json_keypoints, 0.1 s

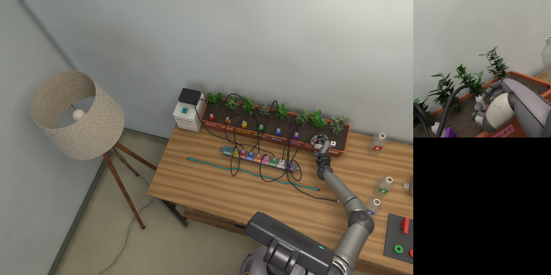R 712 -20 930, 58 77 -26, 80 -60 -1, 1, tips 16 29 89, 16 48 91, 5 38 52, -8 36 47. Base. Camera -79 6 2460, 38 27 -89, 33 -93 -15
{"arm": {"points": [643.2, -113.1, 961.9, 703.9, -14.0, 930.5, 720.8, -26.6, 930.4], "thumb": [16.3, 28.9, 89.2], "index": [15.5, 47.7, 91.3], "middle": [5.4, 37.5, 52.3], "ring": [-8.4, 36.4, 47.0]}, "base": [0.0, 0.0, 0.000]}

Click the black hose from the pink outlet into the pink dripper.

{"arm": {"points": [640.3, -111.9, 950.5, 700.9, -13.4, 916.8, 716.9, -25.4, 916.6], "thumb": [17.8, 46.3, 78.7], "index": [20.0, 30.4, 78.3], "middle": [5.4, 37.5, 52.2], "ring": [-8.3, 35.7, 46.8]}, "base": [0.0, 0.1, 0.000]}
